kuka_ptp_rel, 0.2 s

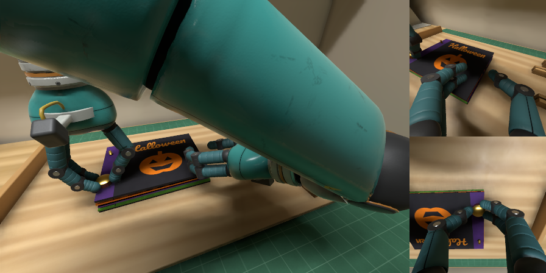R joints 107 20 -99 81 -78 66 166, 436 64 52, -2 0 -100, -5 100 0, 13, tips 0 -17 145, 12 12 146, -12 15 146. L joints 97 -16 -107 65 -139 108 46, 450 -114 55, 83 43 -36, 45 -89 -1, 38, tips 0 28 146, 12 -27 147, -12 -27 147. Torso joints 470. Base. Head -19 30. Camera 193 -29 245, 82 -28 -50, -32 -95 0

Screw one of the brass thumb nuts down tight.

R: PTP_REL {A1 -0.08, A2 -0.07, A3 -0.06, A4 -0.05, A5 -0.04, A6 -0.06, A7 0.27}
R: GRIP(10.1)
R: SET_thumb({thumb_x 0.0, thumb_y -24.6, thumb_z 11.9})
R: SET_index({index_x 0.0, index_y 19.1, index_z 8.7})
R: SET_middle({middle_x 0.0, middle_y 23.0, middle_z 10.0})
L: PTP_REL {A1 -0.01, A2 -0.03, A3 0.00, A4 -0.05, A5 0.00, A6 -0.01, A7 -0.02}
L: SET_middle({middle_x 0.0, middle_y 0.7, middle_z 1.1})
